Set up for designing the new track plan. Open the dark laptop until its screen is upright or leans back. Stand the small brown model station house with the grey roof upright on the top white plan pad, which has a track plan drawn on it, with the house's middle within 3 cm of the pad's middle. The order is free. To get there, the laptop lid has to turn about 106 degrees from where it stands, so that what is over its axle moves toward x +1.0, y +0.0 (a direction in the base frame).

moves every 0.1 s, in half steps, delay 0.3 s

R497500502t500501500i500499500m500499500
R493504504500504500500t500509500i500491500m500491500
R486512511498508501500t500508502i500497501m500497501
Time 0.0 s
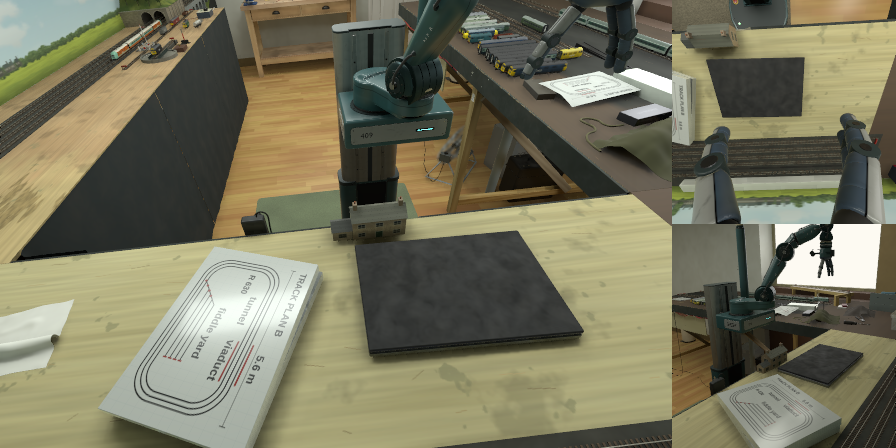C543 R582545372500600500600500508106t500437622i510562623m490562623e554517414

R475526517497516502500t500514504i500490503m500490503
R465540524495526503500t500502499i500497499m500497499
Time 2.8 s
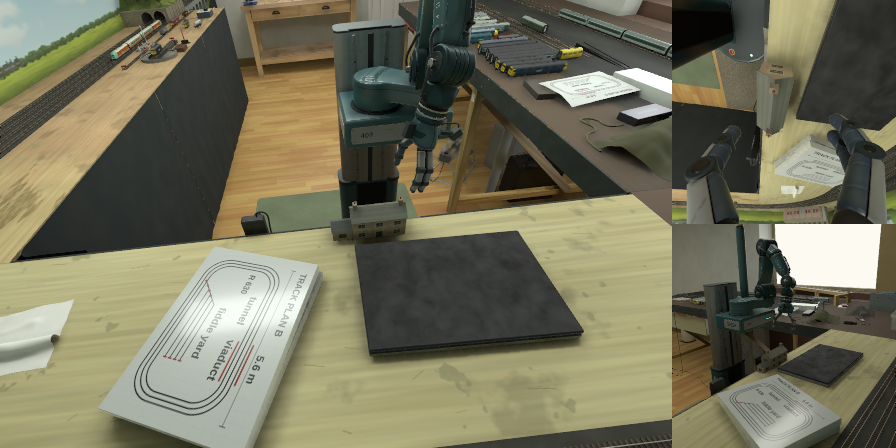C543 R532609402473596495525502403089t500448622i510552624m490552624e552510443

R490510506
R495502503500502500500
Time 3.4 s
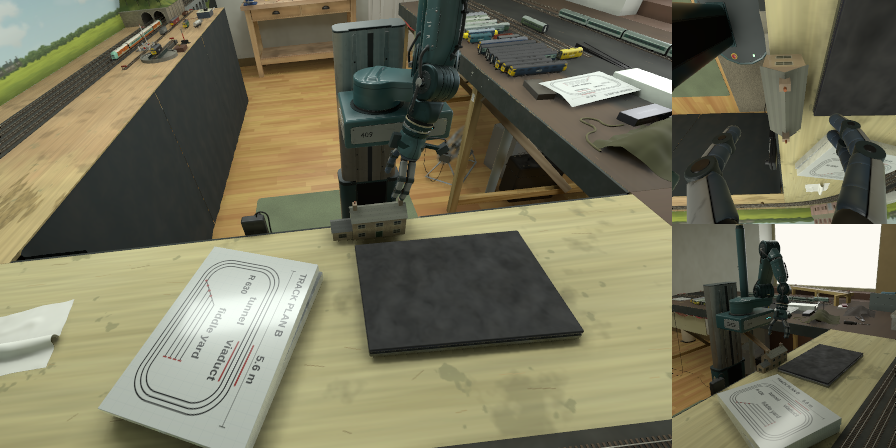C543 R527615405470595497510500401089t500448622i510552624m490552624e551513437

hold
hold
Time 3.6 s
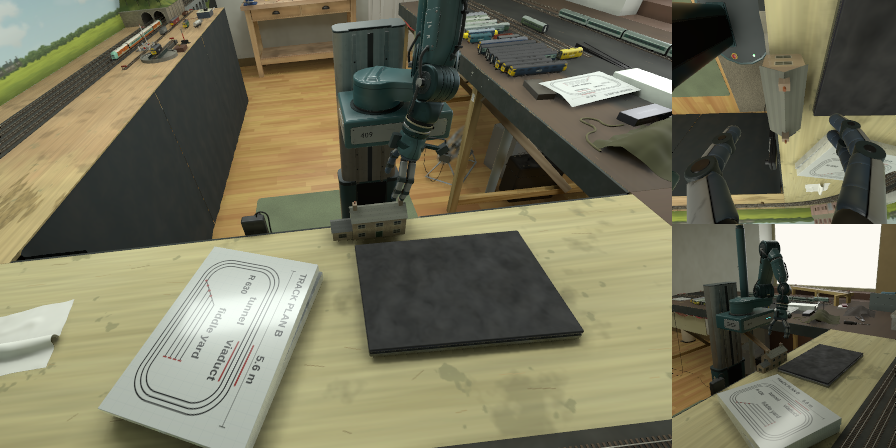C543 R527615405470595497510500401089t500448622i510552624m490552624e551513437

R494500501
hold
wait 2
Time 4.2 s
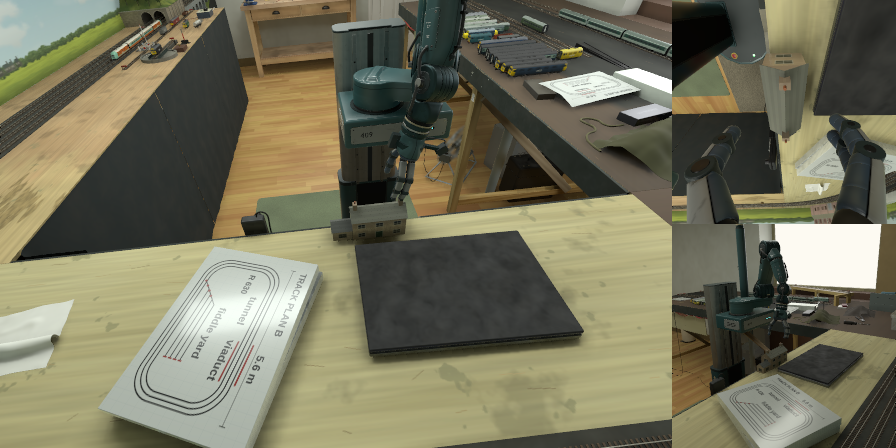C543 R527615405470595497510500401089t500448622i510552624m490552624e550513437

R481550495498502501500t500503500i500498500m500498500
R476564496t500507501i500495501m500495501
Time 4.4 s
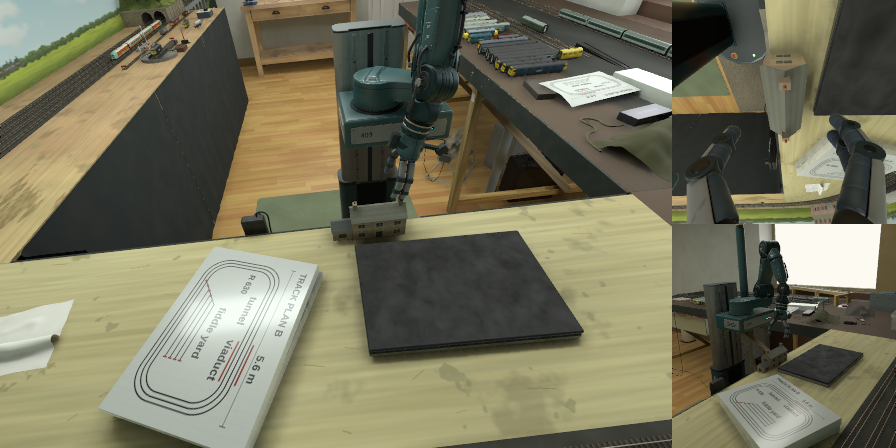C543 R527616405470595497510500401089t500448622i510552624m490552624e550513437

R476570498500500500500t500517500i500487501m500487501
R477568500t500500499i500499500m500499500
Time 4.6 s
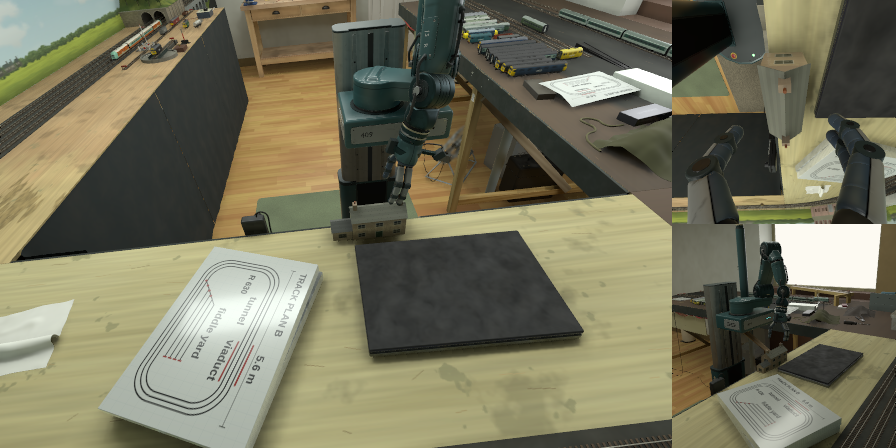C543 R524622405469595497510500400081t500454623i510549624m490549624e548516431

R479558501t500509500i500491500m500491500
R481548500t500489499i500506499m500506499
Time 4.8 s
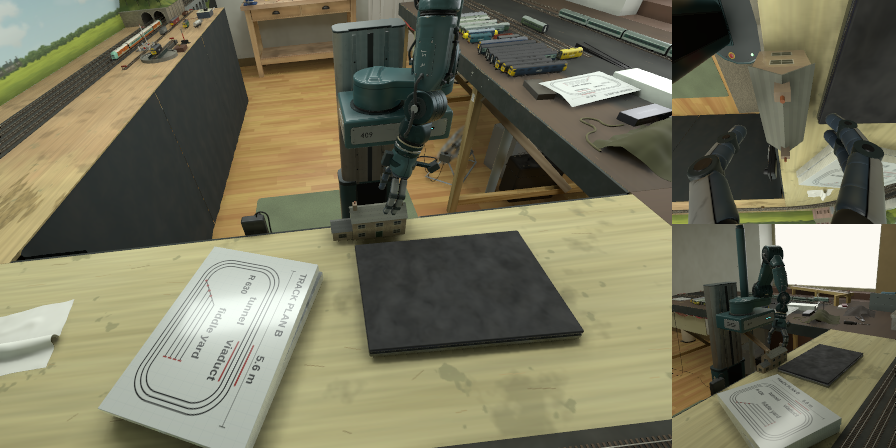C543 R522630404469595497509500400072t500459624i510545624m490545624e545522427

R486534499i500505499m500505499
R490520499
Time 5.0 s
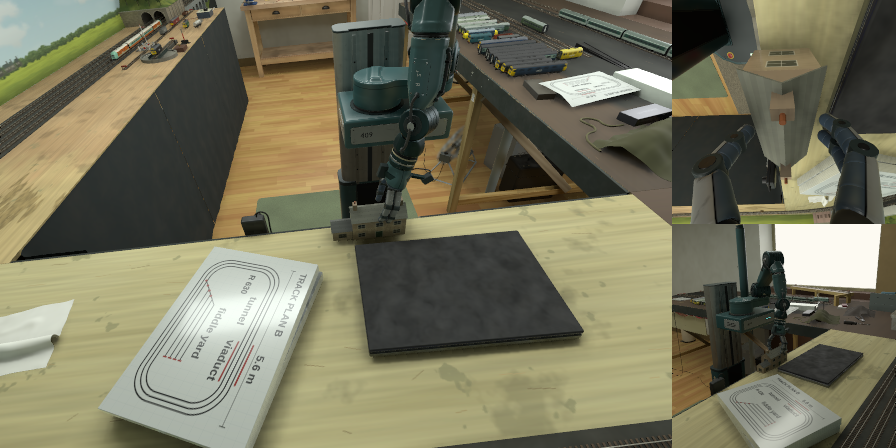C543 R520636404469595497510500400068t500460623i510542625m490542625e543528425

R496510500i500503499m500503499
hold
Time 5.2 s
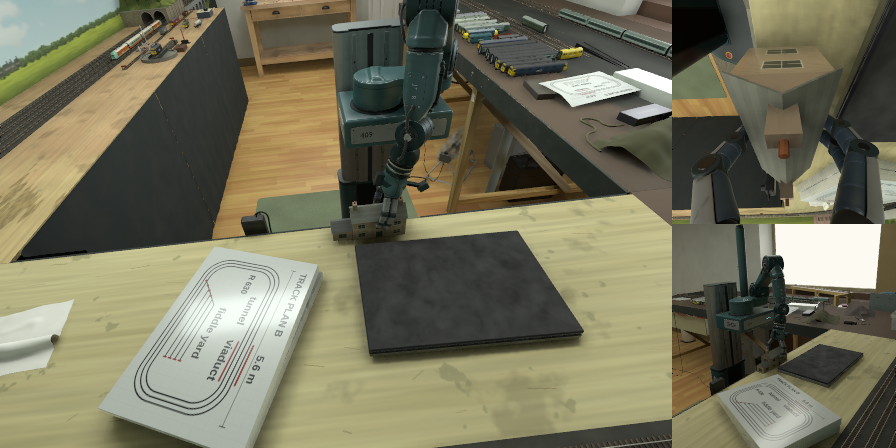C543 R518641404469595497510500400075t500455623i510545624m490545624e541532424

hold
hold
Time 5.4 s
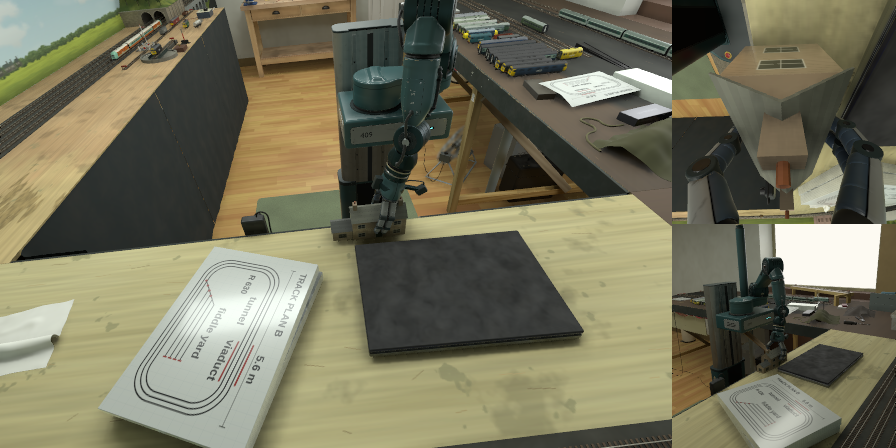C543 R518642404469595497510500400080t500452623i510547624m490547624e541534424

R497500499t500506500i500496500m500496500
Ri500495500m500495500
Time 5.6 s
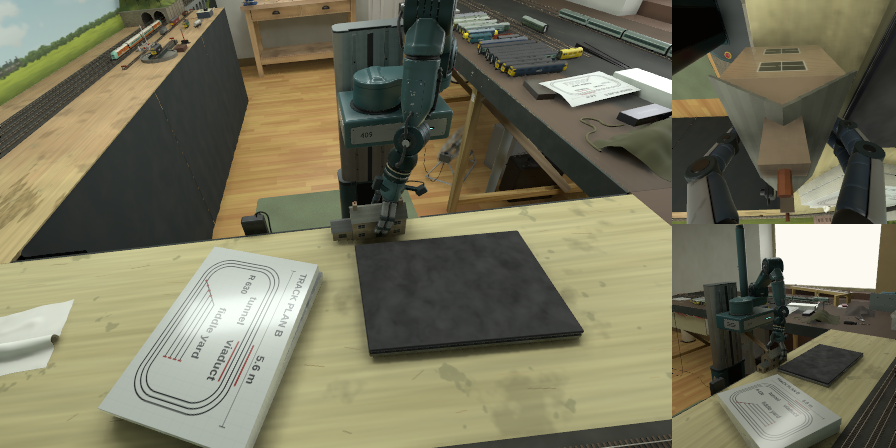C543 R518642404469595497510500400081t500452622i510547623m490547623e541534424

Ri500495500m500495500
Ri500495500m500495500
Ri500495500m500495500
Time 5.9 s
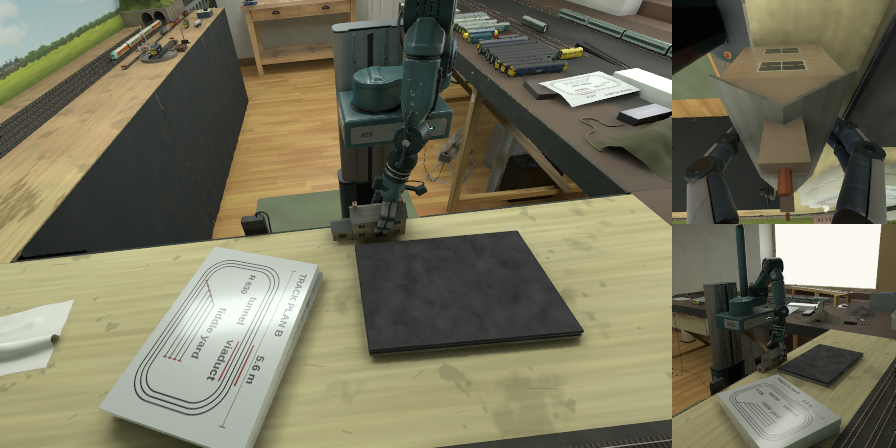C543 R518642404469595497510500400077t500454622i510546623m490546623e541534424

Rt500501500i500495500m500495500
Rt500502500i500495500m500495500
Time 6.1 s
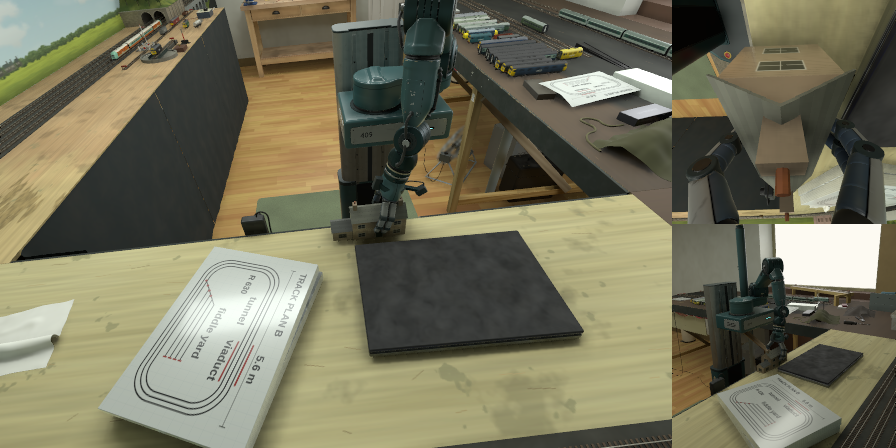C543 R518642404469595497510500400071t500457622i510543623m490543623e541534424

Rt500503500i500495500m500495500
Rt500504500i500495500m500495500
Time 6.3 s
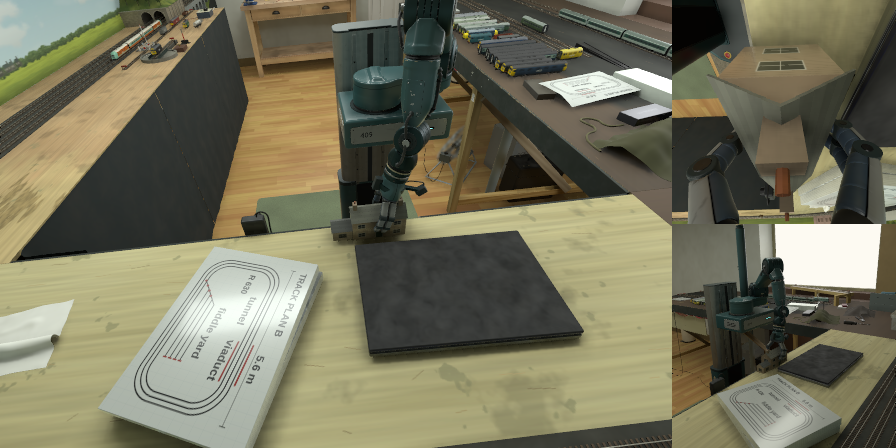C543 R518642404469595497510500400069t500457622i510541623m490541623e541534424

Ri500495500m500495500
Rt500499500i500495500m500495500
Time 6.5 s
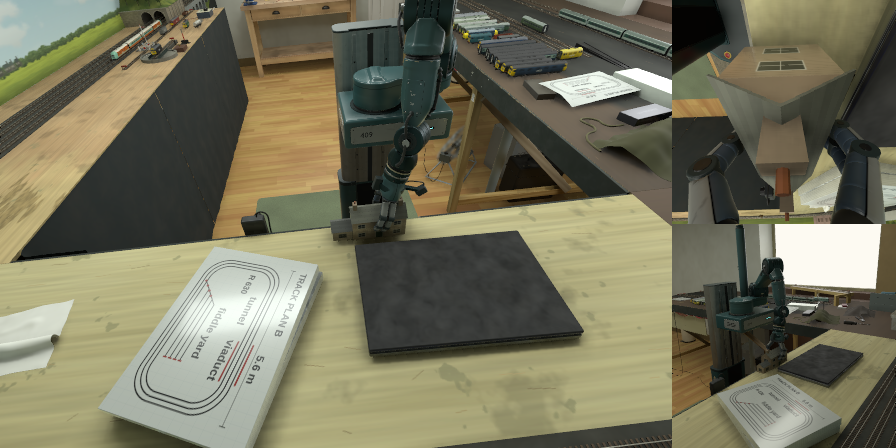C543 R518642404469595497510500400064t500458622i510537623m490537623e541534424

Rt500503500i500498500m500498500
Rt500510499i500494499m500494499
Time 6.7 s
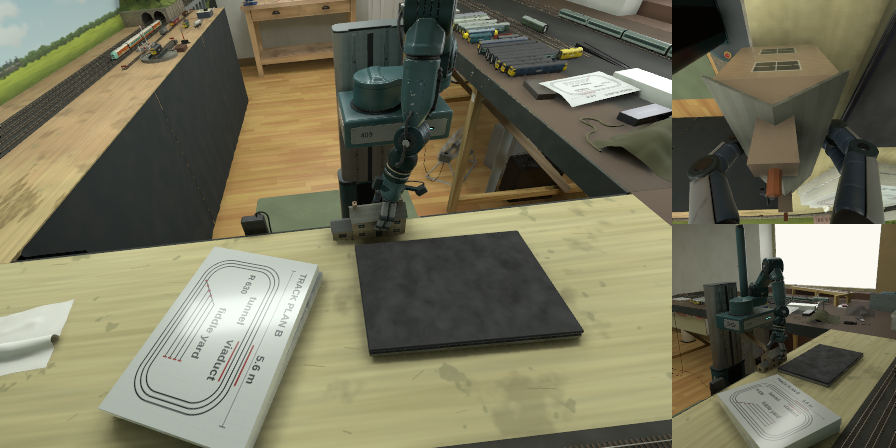C543 R518642404469595497510500400060t500460622i510535623m490535623e541534424

Rt500518498i500490498m500490498
R498496501t500518498i500488498m500488498
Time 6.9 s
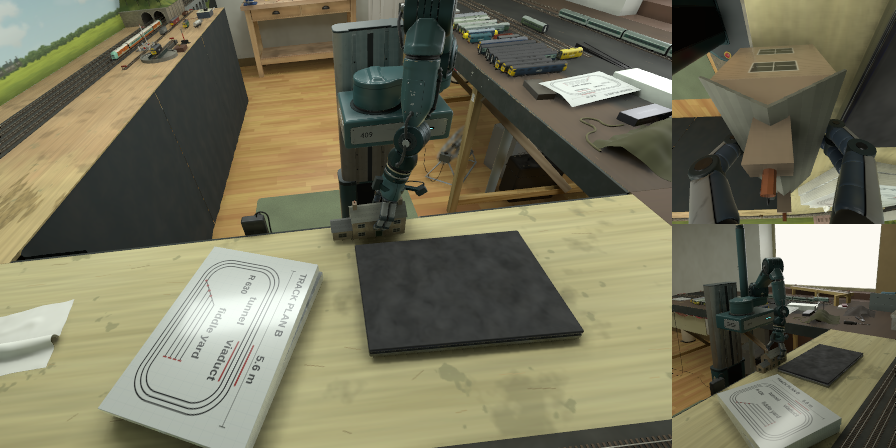C543 R518642404469595497510500400059t500460622i510533623m490533623e541534424

R497482499t500519498i500486498m500486498
R495462499
R493436497
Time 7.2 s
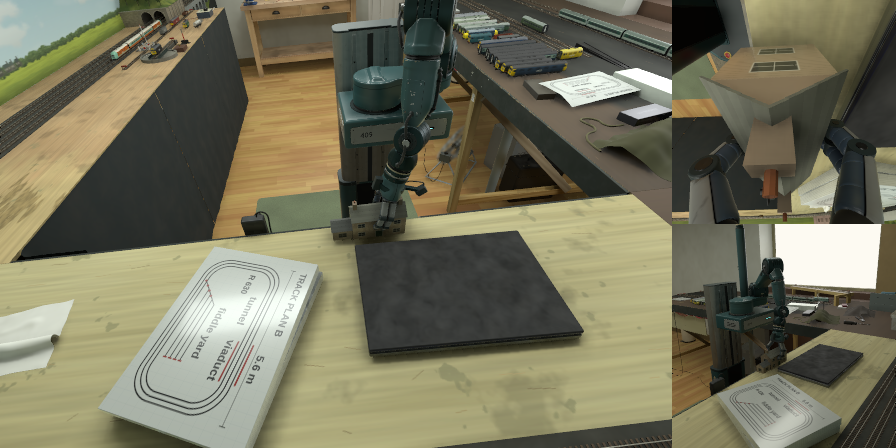C543 R518642404469595497510500400057t500462622i510533623m490533623e541533424

R489418493
R471420475500498500500e502440511
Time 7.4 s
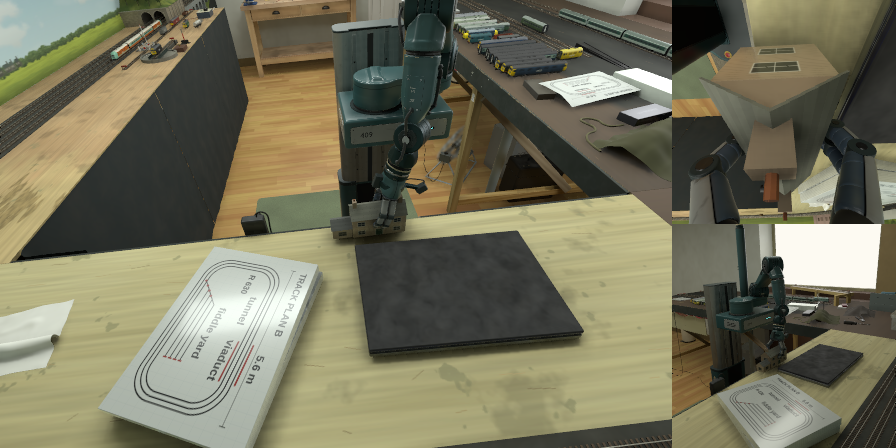C543 R518638404469595497510500400057t500462622i510533623m490533623e542530424

R451434457500494500500e491466505
R434460442502490499500e474490483
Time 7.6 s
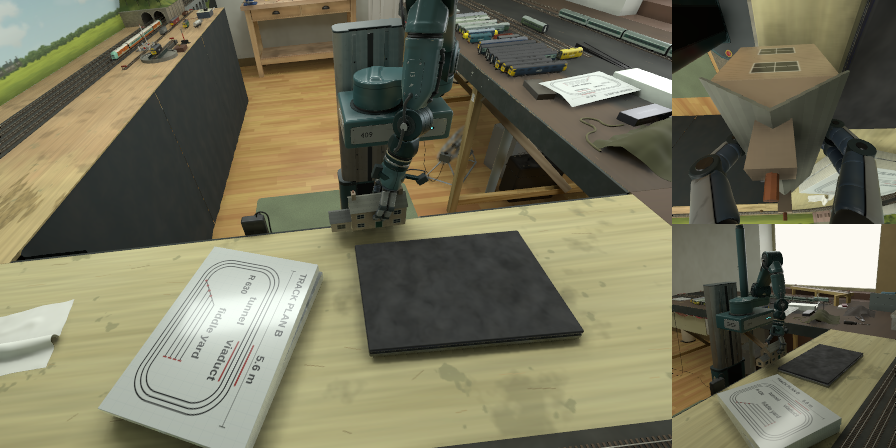C543 R517629403469595496510499400057t500462622i510533623m490533623e542522426

R423484432500488500500
R419496428500488500500
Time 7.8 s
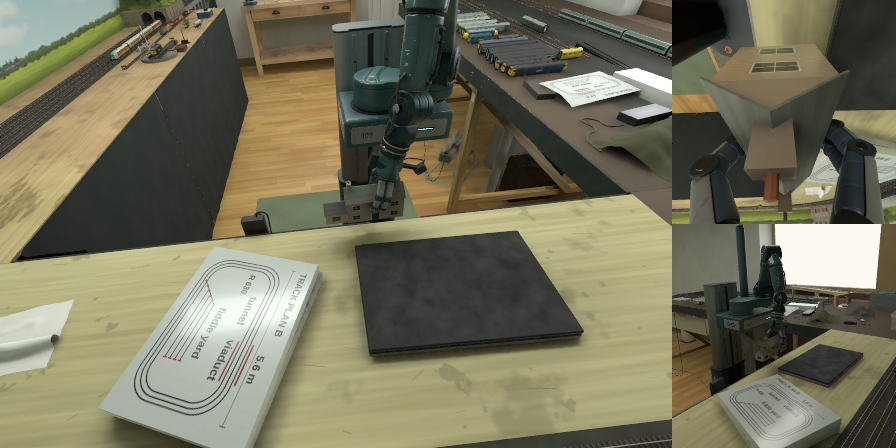C543 R514623400469595496511499401057t500462622i510533623m490533623e542519427

R418498426500488500500
R418498426498488501500
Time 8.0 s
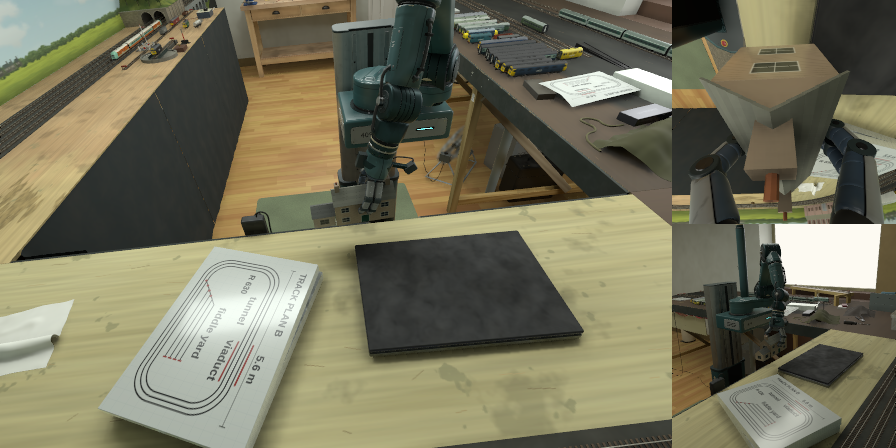C543 R504619391470595495516500401057t500462622i510533623m490533623e537518422

R419498428498488501500
R418496430500488500500
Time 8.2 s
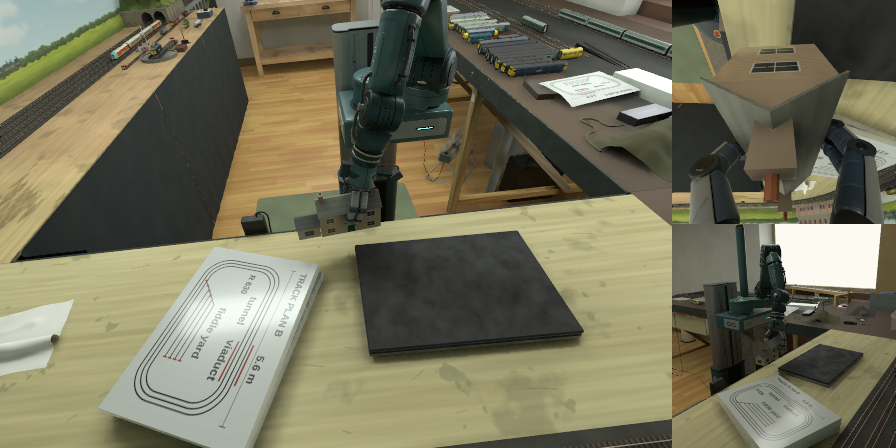C543 R495619383470595494520500402057t500462622i510533623m490533623e530519416

R418496430498488501500
R418498430498488501500
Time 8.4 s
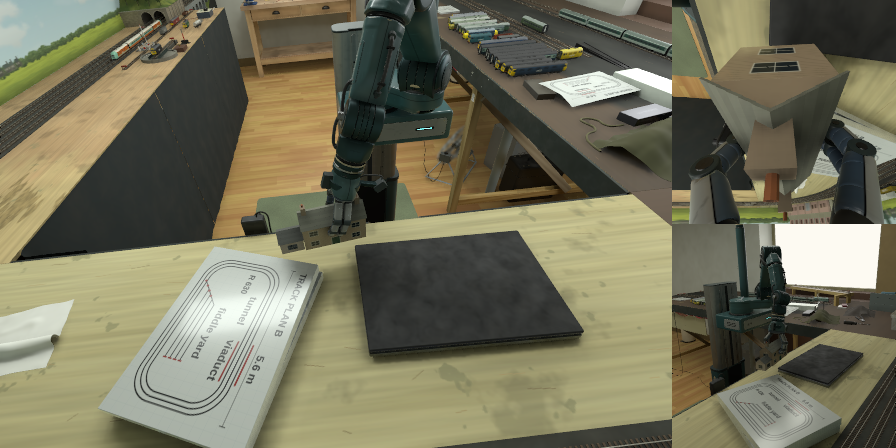C543 R487619374470595493524500403057t500462622i510533623m490533623e524521410

R420498429498488501500
R419498428498490501500
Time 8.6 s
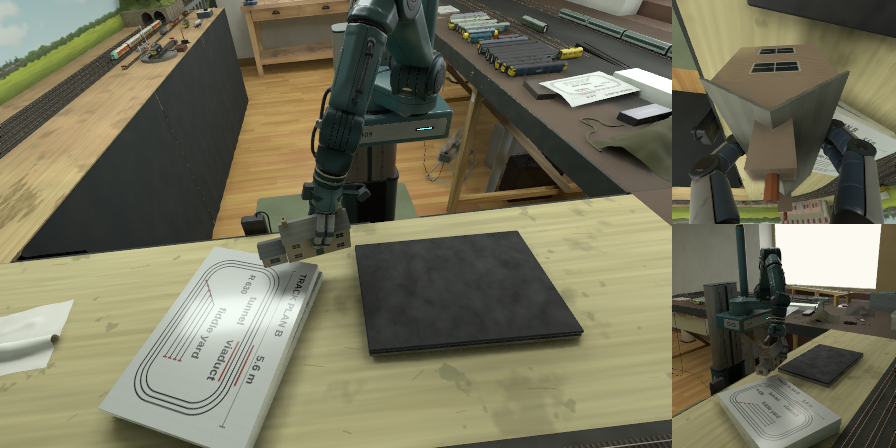C543 R478619366470595491528500404057t500462622i510533623m490533623e517524405

R419498428498490501500
R421502431500488500500
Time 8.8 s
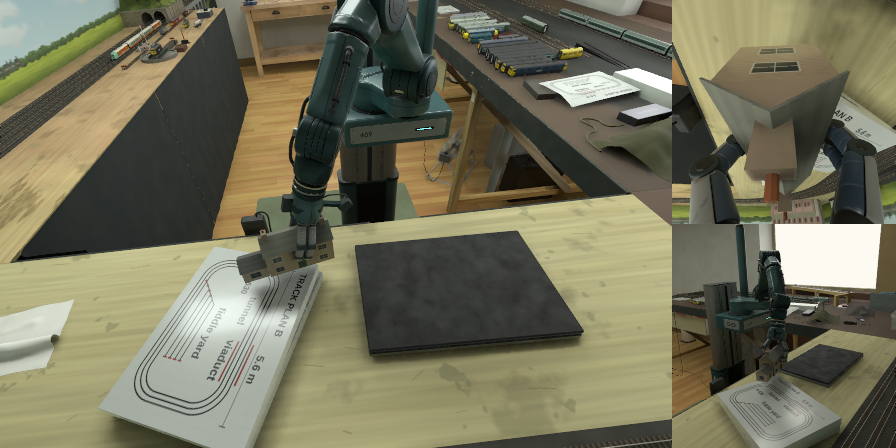C543 R469619358471595490533500405057t500462622i510533623m490533623e510527400

R425508434498490501500
R434516442498494501500
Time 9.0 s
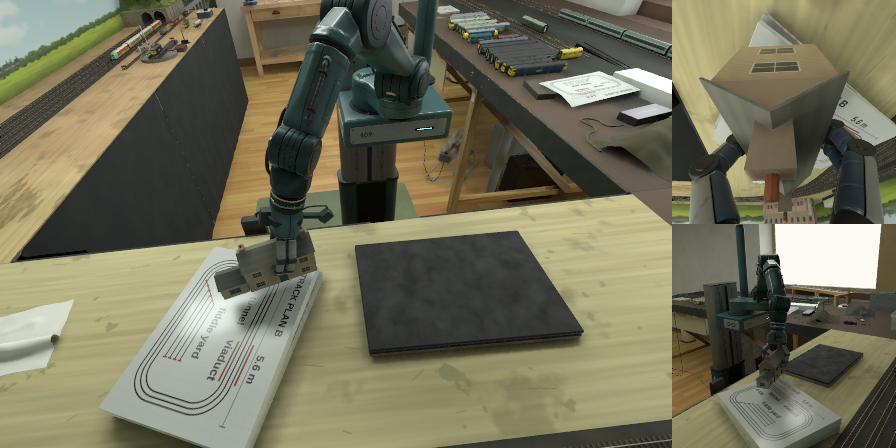C543 R460618350471595489536500407057t500462622i510533623m490533623e503532395

R445520452498496501500
R461516467
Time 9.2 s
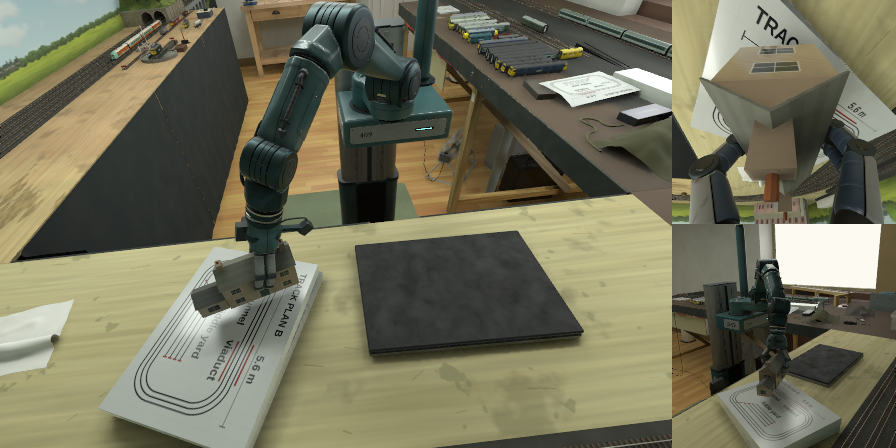C543 R452619342472595488540500408057t500462622i510533623m490533623e496538391

R478510483498498501500
R491504494
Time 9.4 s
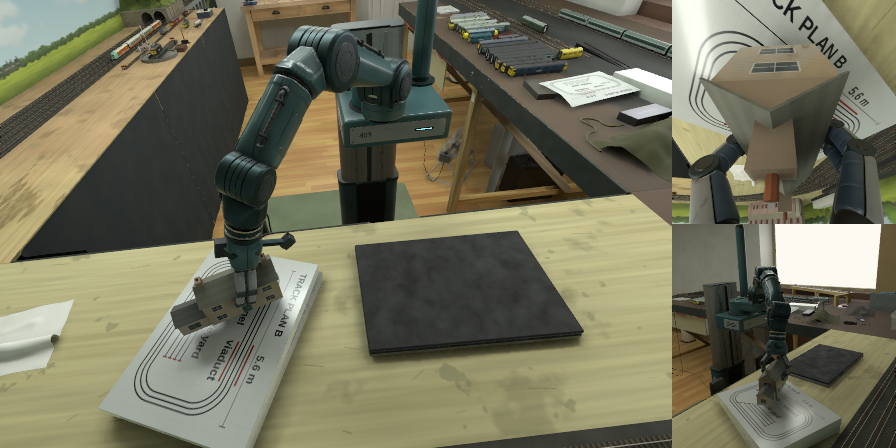C543 R446622336472595488541501409057t500462622i510533623m490533623e491545388

hold
hold
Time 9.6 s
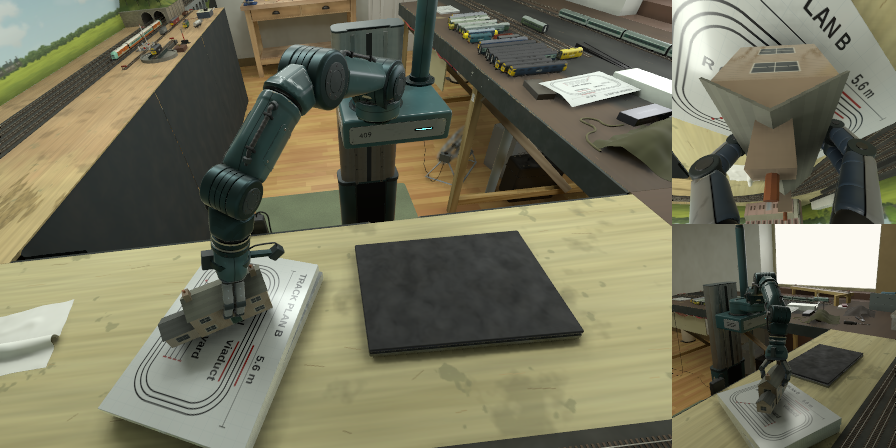C543 R443623334472595488541500409057t500462622i510533623m490533623e489547387

hold
hold
